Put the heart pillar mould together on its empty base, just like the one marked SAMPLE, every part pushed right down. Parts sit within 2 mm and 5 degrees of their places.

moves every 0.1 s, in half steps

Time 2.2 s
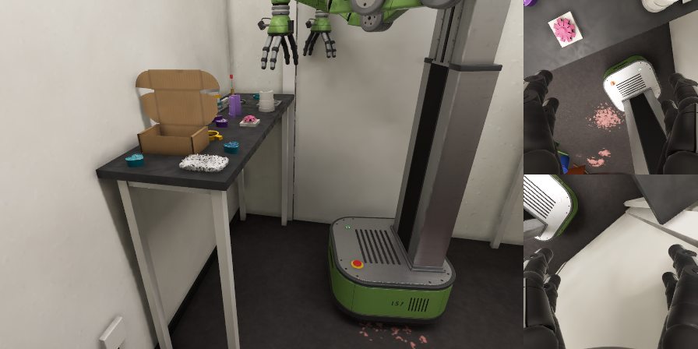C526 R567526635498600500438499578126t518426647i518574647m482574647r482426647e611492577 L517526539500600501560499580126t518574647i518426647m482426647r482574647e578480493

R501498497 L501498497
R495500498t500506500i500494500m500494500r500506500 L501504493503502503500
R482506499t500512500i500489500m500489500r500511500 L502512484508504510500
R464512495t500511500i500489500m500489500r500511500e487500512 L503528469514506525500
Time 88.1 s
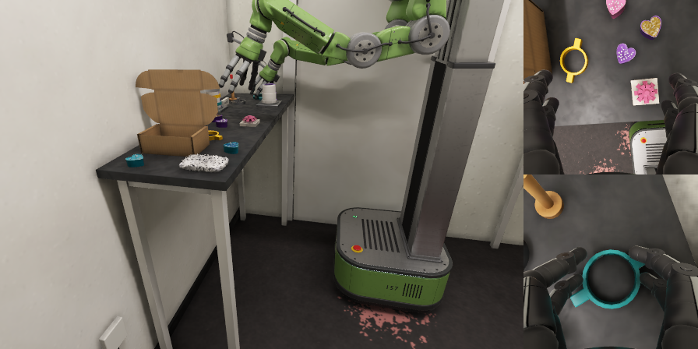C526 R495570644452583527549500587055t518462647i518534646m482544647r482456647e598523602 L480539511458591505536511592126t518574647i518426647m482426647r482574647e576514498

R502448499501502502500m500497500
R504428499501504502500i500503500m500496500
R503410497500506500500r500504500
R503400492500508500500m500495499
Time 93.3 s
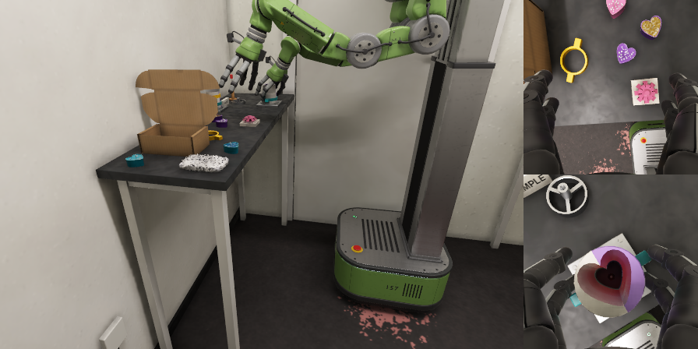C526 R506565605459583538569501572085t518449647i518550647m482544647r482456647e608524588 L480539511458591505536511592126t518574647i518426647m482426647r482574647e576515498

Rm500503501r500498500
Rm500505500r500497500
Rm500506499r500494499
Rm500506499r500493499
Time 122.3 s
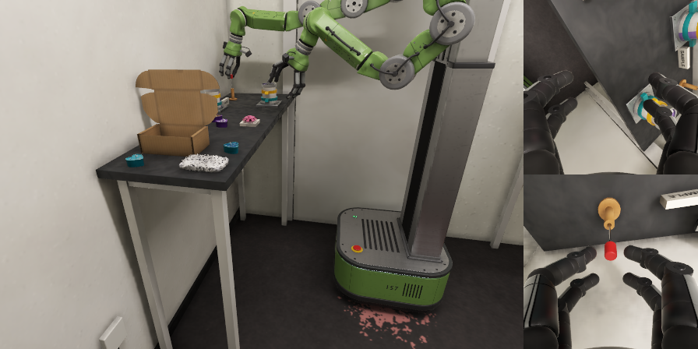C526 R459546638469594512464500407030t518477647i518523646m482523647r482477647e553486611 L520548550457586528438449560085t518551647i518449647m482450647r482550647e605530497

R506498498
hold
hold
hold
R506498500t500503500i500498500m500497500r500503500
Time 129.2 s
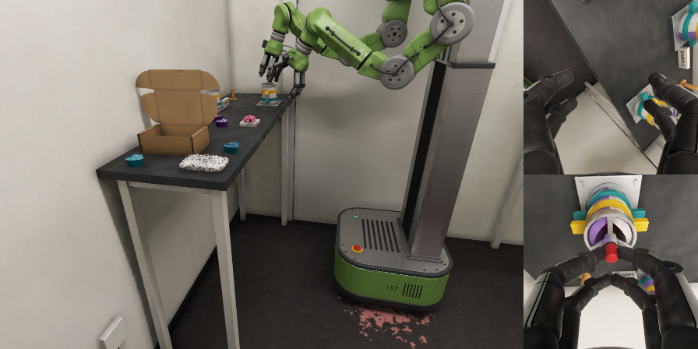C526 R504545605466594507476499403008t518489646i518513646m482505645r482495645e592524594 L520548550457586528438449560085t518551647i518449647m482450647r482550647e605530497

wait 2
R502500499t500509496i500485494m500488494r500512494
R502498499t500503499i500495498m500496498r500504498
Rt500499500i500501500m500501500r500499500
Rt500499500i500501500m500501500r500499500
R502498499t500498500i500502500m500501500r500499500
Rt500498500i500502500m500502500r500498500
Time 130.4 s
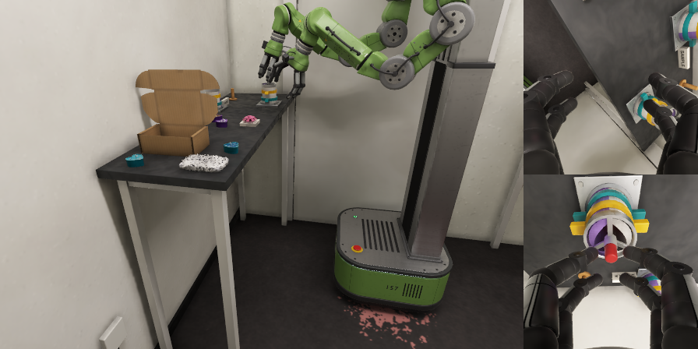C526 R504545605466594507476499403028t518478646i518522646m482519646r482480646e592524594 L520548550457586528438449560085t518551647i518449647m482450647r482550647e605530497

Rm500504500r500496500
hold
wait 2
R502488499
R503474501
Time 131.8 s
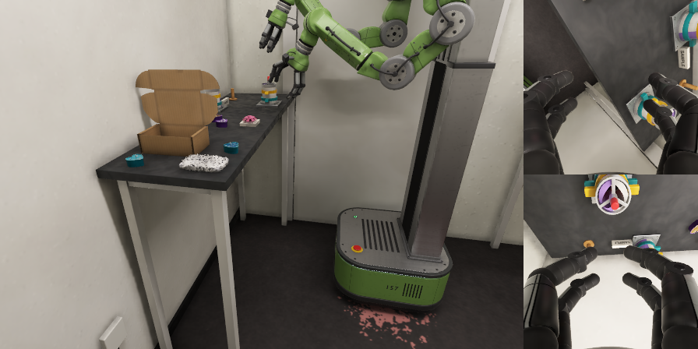C526 R507515609458590505477495403029t518478646i518523646m482522646r482478646e590510597 L520548550457586528438449560085t518551647i518449647m482450647r482550647e605531497

R536488563500500485500
R539498566501502487500
R532498552501502491500
R522498532
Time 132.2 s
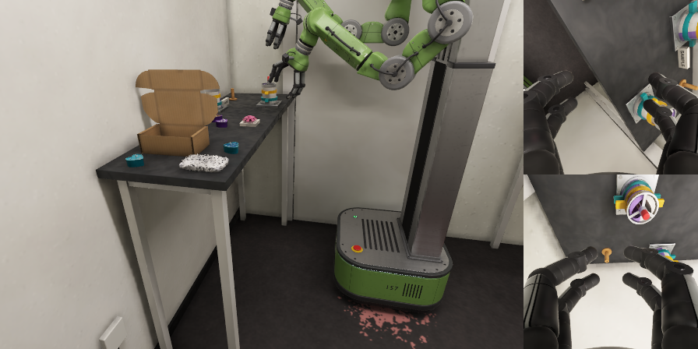C526 R514514622466594506476497403029t518478646i518523646m482522646r482478646e593504602 L520548551457586528438449560085t518551647i518449647m482450647r482550647e605531497

R512500514
R504498505502500499500
hold
R501498497
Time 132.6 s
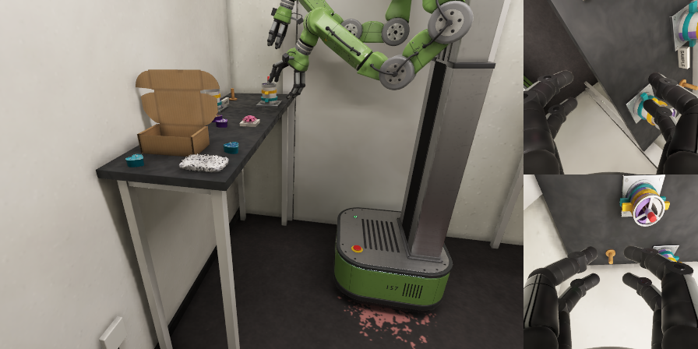C526 R515514624467594506476498403029t518478646i518523646m482522646r482478646e593503602 L520548550457586528438449560085t518551647i518449647m482450647r482550647e605531497

hold
hold
hold
hold
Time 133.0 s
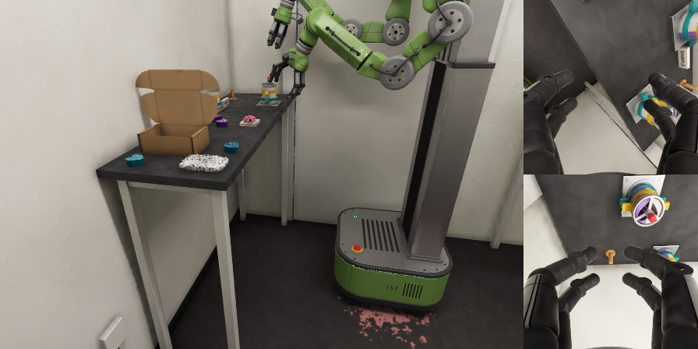C526 R515514624467594506476498403029t518478646i518523646m482522646r482478646e593503602 L520548550457586528438449560085t518551647i518449647m482450647r482550647e605531497

hold
hold
hold
hold
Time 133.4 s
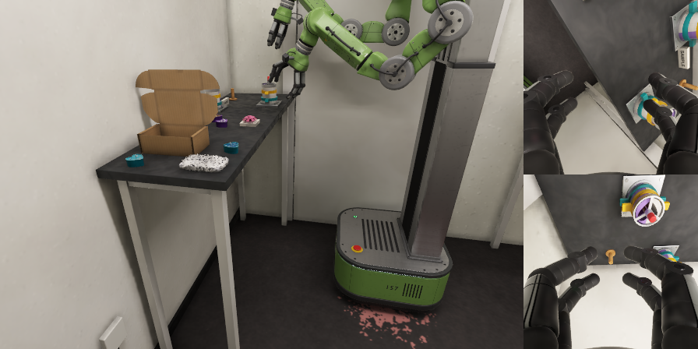C526 R515514624467594506476498403029t518478646i518523646m482522646r482478646e593503602 L520548550457586528438449560085t518551647i518449647m482450647r482550647e605531497

done
